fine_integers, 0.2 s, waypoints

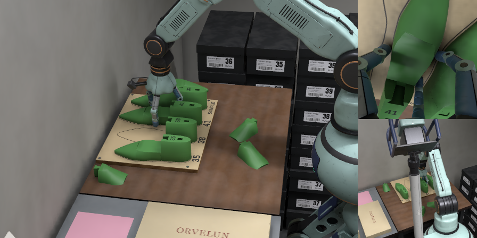R 538 -116 832, 4 -4 -100, -9 -100 3, 80, tips 0 -60 147, 33 26 150, -34 25 149. Base. Camera 113 1403 1858, 20 -81 -56, -98 -21 -4
53794,-11639,83247,31030,-1442,623,7967,0,-5959,14674,3347,2558,14957,-3382,2458,14930,0,0,0

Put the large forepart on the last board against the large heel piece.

53776,-11735,83276,31026,-1567,473,9254,0,-5765,14697,3906,2828,14835,-4363,3023,14789,-20,20,1
